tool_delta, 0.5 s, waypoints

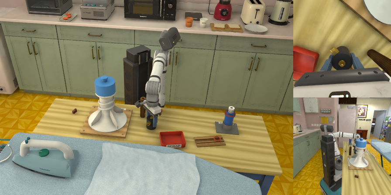R 49 986 1199, 0 100 -1, -53 0 85, 55. Base. Camera 1028, 1 57 82, 100 -2 0

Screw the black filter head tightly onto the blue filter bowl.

R499503464500500480490 B500500500
